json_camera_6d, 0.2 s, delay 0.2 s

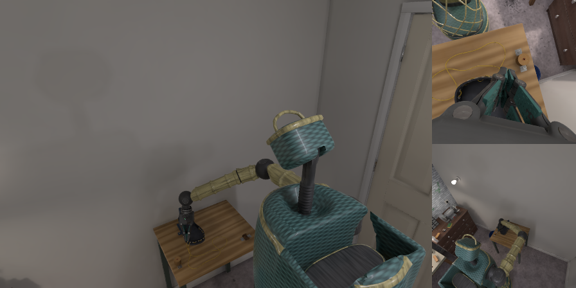R -167 540 1576, 2 99 14, -100 1 9, 1. Camera 1313, -5 -89 -45
{"arm": {"position": [-0.167, 0.540, 1.576], "rotation": [-0.087, 0.143, -0.986, -0.996, 0.006, 0.089], "gripper": 0.001}}

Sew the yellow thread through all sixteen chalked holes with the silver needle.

{"arm": {"position": [-0.148, 0.535, 1.586], "rotation": [0.420, 0.114, -0.901, -0.892, 0.237, -0.386], "gripper": 0.000}}
